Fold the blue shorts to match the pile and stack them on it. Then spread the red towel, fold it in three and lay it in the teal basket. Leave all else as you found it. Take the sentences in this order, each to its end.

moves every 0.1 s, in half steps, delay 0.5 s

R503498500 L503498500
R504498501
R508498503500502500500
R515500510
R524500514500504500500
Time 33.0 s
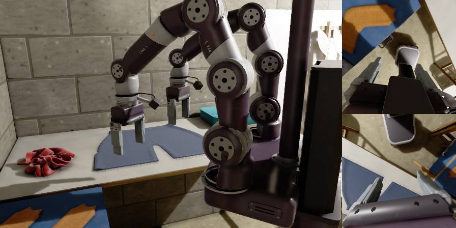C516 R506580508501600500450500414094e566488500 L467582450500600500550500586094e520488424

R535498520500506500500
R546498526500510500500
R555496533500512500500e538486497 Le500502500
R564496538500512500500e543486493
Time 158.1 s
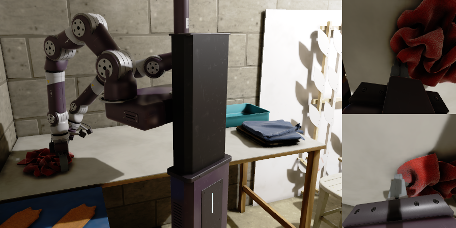C516 R366636571460591490525500403000e443540567 L385635522500600500466500594005e399510515

R532510508
R534512509
R534514509
R534516509
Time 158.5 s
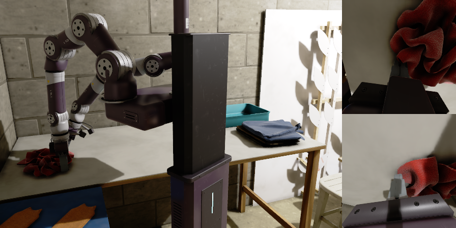C516 R369636572460591490525500403000e443536568 L385635522500600500466500594005e399510515

R537516508
R539518508
R541518509
R541520509
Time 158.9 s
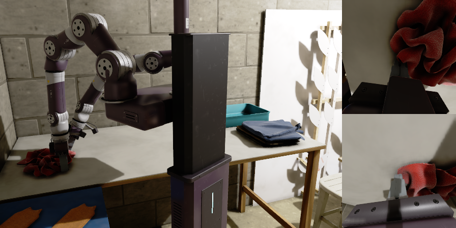C516 R373636573459591490525501403000e442532570 L385635522500600500466500594005e399510515

R542520508
R542520508
R544522509
R542522508
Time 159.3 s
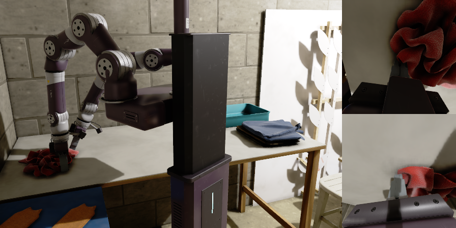C516 R378636575459590490525501403000e443528572 L385635522500600500466500594005e399510515

R541522506
R539522505
R536520506
R532520505
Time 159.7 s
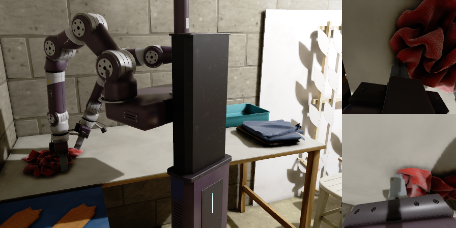C516 R383636577458590490525501403000e443525574 L385635522500600500466500594005e399510515

R526520503
R521518499
hold
hold
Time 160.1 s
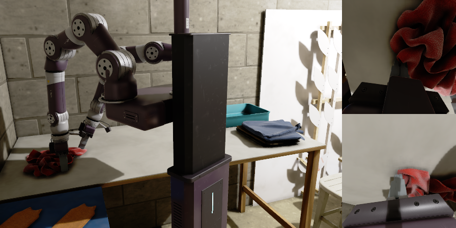C516 R387636579458590490525501403000e445523575 L385635522500600500466500594005e399510515

hold
R517516498501500496510
R517510498501500496508
R517498498501500496511
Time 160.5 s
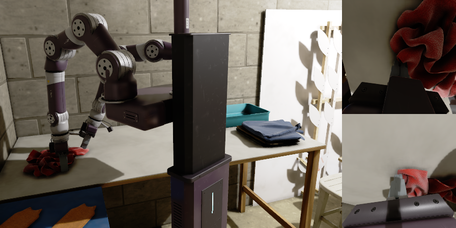C516 R389636579458590490525500403000e445523576 L385635522500600500466500594005e399510515

R516482500
R513466500500498500526
R512456501
R513456503500500500507
R510464503
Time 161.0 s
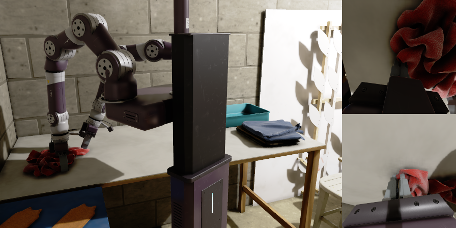C516 R390636579459591490525500403006e445521576 L385635522500600500466500594005e399510515

R507474501
R506486499
hold
hold
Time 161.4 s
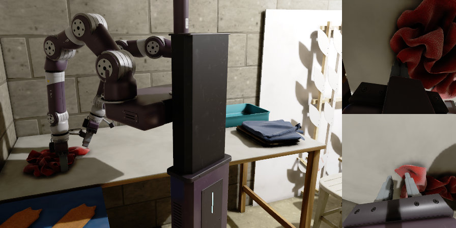C516 R392629580460591490526501403041e446513576 L385635522500600500466500594005e399510515

hold
hold
hold
R500500500
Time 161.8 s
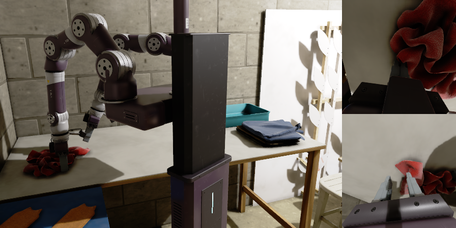C516 R393624580460591490525501403040e447510576 L385635522500600500466500594005e399510515

hold
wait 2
R502498501
R495498509504502501500
R483496525513504503500
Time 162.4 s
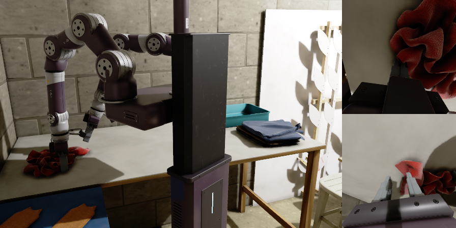C516 R393625580460591490525500403040e447510576 L385635522500600500466500594005e399510515

R474492543522508504500
R471490556528510504500
R476490563531514499500
R487490561530516491500e490512490 Le500506500
R500492551528516481500e490514490
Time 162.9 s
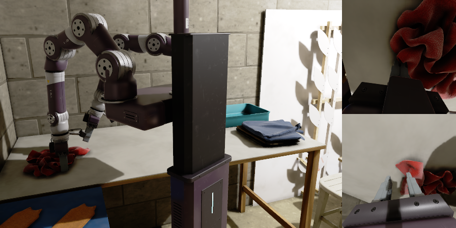C516 R392625582460591492524503403040e447510576 L385635522500600500466500594005e399510515

R517496531518514471500e493514487
R526498505506510467500
R531500476494504465500
R529496454483498466500
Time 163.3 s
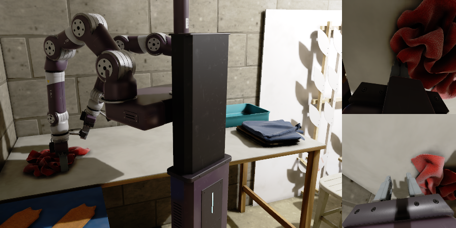C516 R387623593460590514517522404040e446512575 L385635522500600500466500594005e399510515

R523494439474494472500
R515494433470492479500
R510492439473490486500
R505492455479492491500
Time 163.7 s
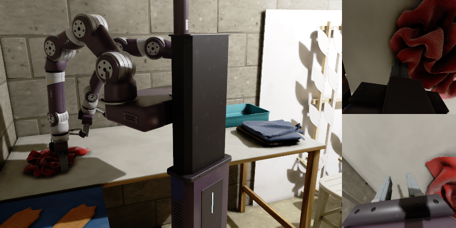C516 R390623598480595525514528405040e444514572 L385635522500600500466500594005e399510515

R501494476488496496500
hold
hold
R503498500
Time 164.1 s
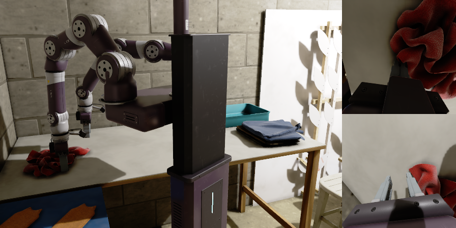C516 R393622586497600508522508403040e443515570 L385635522500600500466500594005e399510515

hold
hold
R503498500500504500500
R504498498500510500500
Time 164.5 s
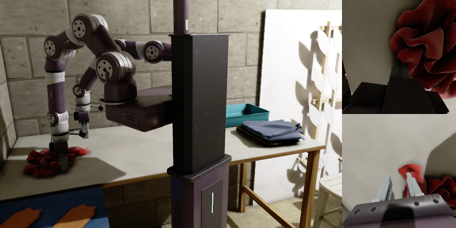C516 R393621582500600500525500403040e443516570 L385635522500600500466500594005e399510515

R505498497500516500500
R505500494500522500500
R506502492500528500500
R506504492500532500500
R508506493500532500500
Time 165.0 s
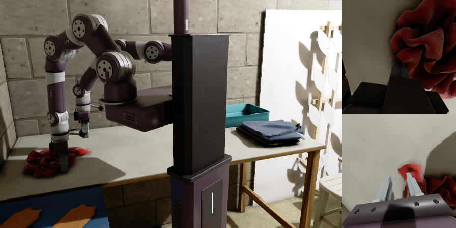C516 R394621581500600500522500402040e443515570 L385635522500600500466500594005e399510515

R508510493499534502500
R505510494499534502500
R502510497500534500500
R502510497500534500500
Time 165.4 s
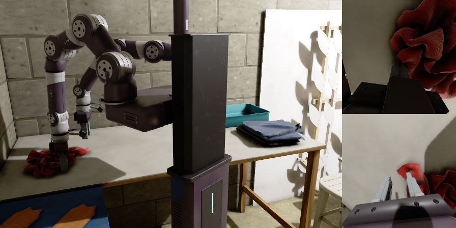C516 R394622580500600500503500400040e443515569 L385635522500600500466500594005e399510515

R502510497500534500500
R502512497500534500500
R504512498500534500500
R503512500499534502500
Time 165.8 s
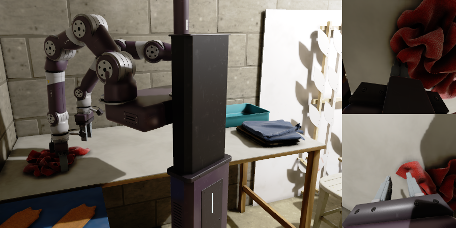C516 R395624579500600500478500402040e443516569 L385635522500600500466500594005e399510515

R502510501499534502500
R503510500500534500500
R501510498500534500500
R501510498500534500500
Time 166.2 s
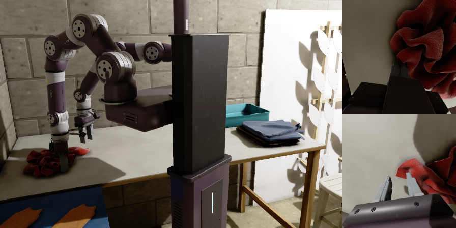C516 R395627578500600500454500411040e443519568 L385635522500600500466500594005e399510515

R503508500500530500500
R503504500499526502500
R503502500499520502497
R502500501500514500500
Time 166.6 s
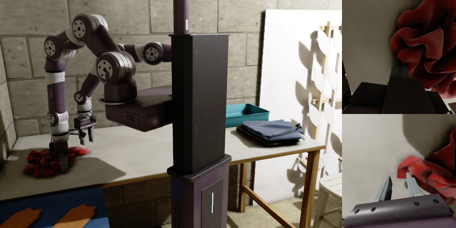C516 R395629578500600500434500425040e442521569 L385635522500600500466500594005e399510515

R502502501
R503510500500502500500
R503518500
R501520498
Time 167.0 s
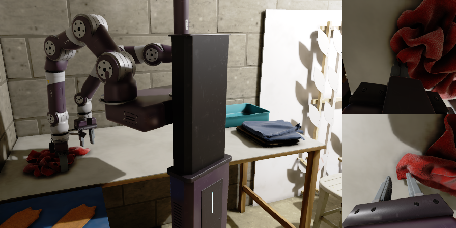C516 R395631578500600500421500439037e442522569 L385635522500600500466500594005e399510515

R500514500
R503512500
R502506501
R503502500
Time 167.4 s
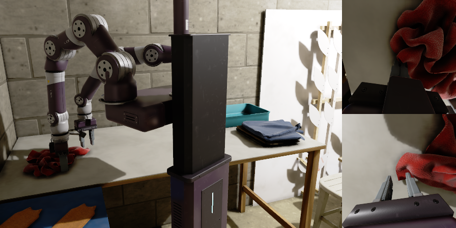C516 R395633578501600500419500442037e442525569 L385635522500600500466500594005e399510515

hold
hold
hold
R503500500
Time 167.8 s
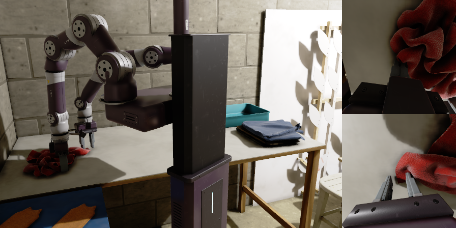C516 R395636578500600500419500442037e442528569 L385635522500600500466500594005e399510515

R503504500
R501506498
R500506500
R502504501
R503504500
R503506500
hold
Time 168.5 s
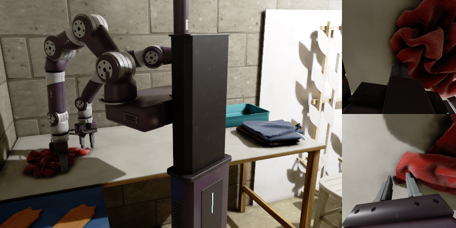C516 R395637578500600500419500442037e442529569 L385635522500600500466500594005e399510515

hold
R503504500
R503504500500500500495
hold
R504504501501500498500
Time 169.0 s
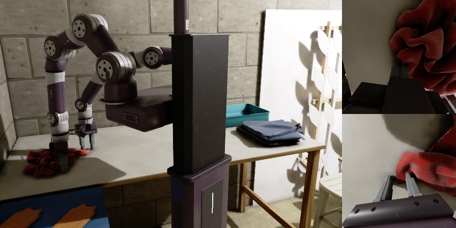C516 R395637578500600499419500442037e442529569 L385635522500600500466500594005e399510515

hold
R504504501501500498494
hold
R504504501501500498493
hold
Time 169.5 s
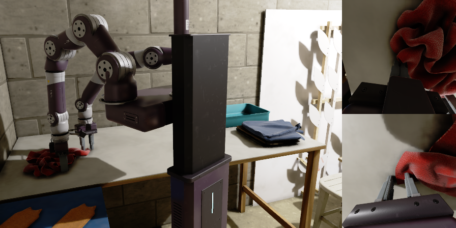C516 R395637578499600499419499442032e442529569 L385635522500600500466500594005e399510515

R504506501
hold
R504504501500500500493
hold
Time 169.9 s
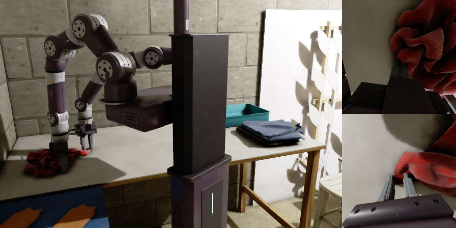C516 R395637578500600499419499442020e442529569 L385635522500600500466500594005e399510515

hold
hold
R506506502501500498493
R506506502501500498493
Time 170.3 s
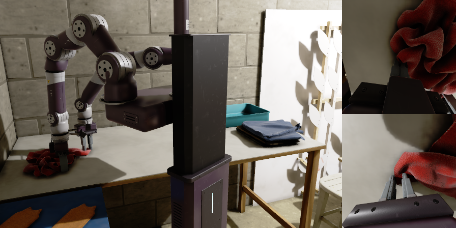C516 R395637578500600500419499442014e442529569 L385635522500600500466500594005e399510515

hold
hold
hold
hold
R506504499
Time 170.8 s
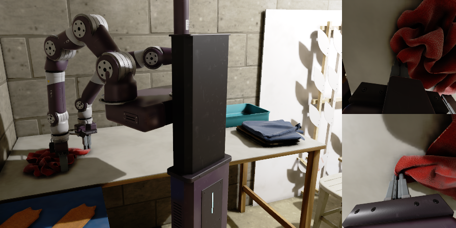C516 R395637578500600500419499442006e442529569 L385635522500600500466500594005e399510515

hold
R506506499
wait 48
L506502499
R506502502
L506500499
R506500502 L506498499
L506498499
L506498499
R504498501500500500495 L506496499
R505492504 L506492499
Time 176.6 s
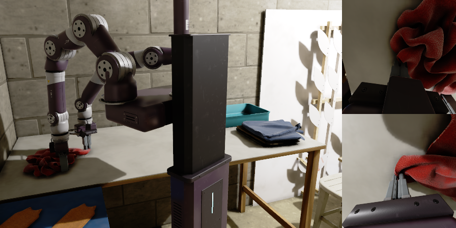C516 R395637578500600500419500442006e442529569 L385635522500600500466500594005e399510515

R506488505 L507488501500500500495
R505480507 L509480502
R504476508 L508476503
R504470511 L509472502
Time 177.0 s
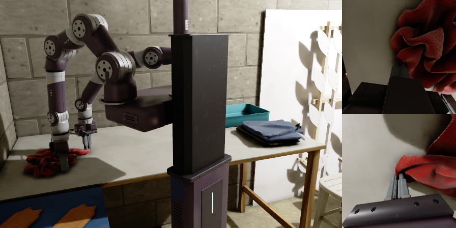C516 R395637579500600500419500442006e442529569 L385635522500600500466500594004e400510515

R505470509 L510470503
R505470509 L510470503
R505474509 L509474502
R504476508 L509478502
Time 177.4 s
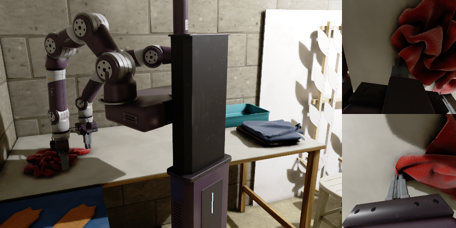C516 R395634580500600500419500442003e443525570 L386632523500600500466500594003e401506515

R503480505 L506482502
L504488501
hold
R503498500
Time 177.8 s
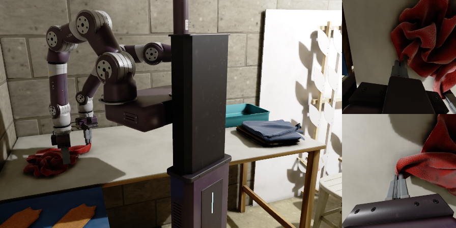C516 R396628582500600500419500442003e443520571 L388626523500600500466500594003e403501515

hold
hold
hold
hold
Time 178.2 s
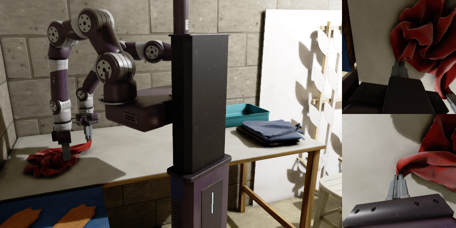C516 R396626583500600500419500442003e443518571 L389623523500600500466500594003e404499515

hold
R503498502 L503498502
R503498505 L502498504 B500500502
R505498507500502500500 L502498507500502500500 B499500504
R505498509 L500498510 B498500505
R507498511500504500500 L500498513500504500500 B498500507
R509498515500504500500 L500498516 B498499509
R509498517500504500500 L500498520500504500500 B497499510
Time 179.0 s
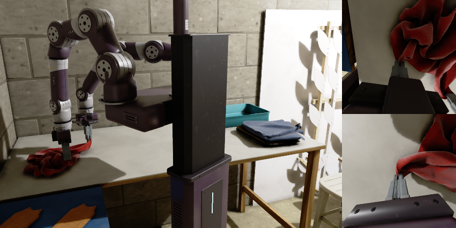C516 R396625583500600500419500442003e443518571 L389623524501600500466500594003e404499515

R510498523500504500500 L500498523500506500500 B497499511
R511498524500506500500 L500498526500506500500 B496500513
R513498525500506500500 L499498527502506501500 B496500515
R513498528500506500500 L498498529502506501500 B496499517
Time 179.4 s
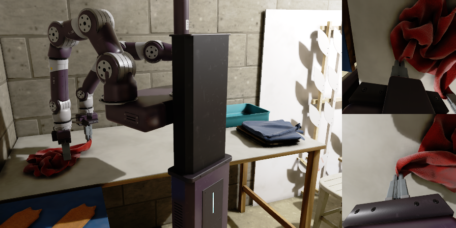C516 R396625583500600500418500442003e443517571 L389623523501600500467500594003e405499514

R514498531502508501500 L498498532500506500500 B496499518
R514500534502508501500 L499498537500508500500 B495499519
R516498535500508500500 L499498537500508500500 B494499519
R517496536501508498500 L499498537500508500500 B494499521
